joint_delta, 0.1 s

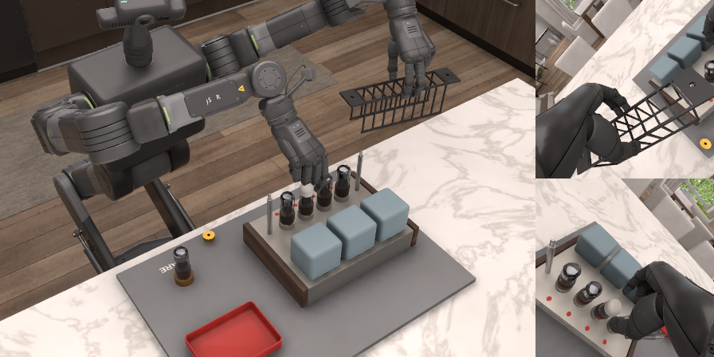R joints 128 5 -93 78 85 -83 71, 539 77 171, 0 0 -100, 100 7 0, 26, tips 15 19 124, 15 75 125, 6 44 74, -10 40 66, -21 39 59. L joints 136 55 -88 76 100 -90 7, 531 346 276, 0 0 -100, -95 30 0, 48, tips 16 -15 124, 24 -78 125, 7 -78 125, -10 -43 56, -22 -42 51. Torso joints 198. Base. Camera 1252 -612 1076, -57 47 -67, 64 77 -1

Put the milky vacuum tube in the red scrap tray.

R494505479525495521523501t500500500i500500500m500500500r500500500l500500500 L502497501495500498499485t502470493i499515497m499514496r500501500l501500501 B500500500
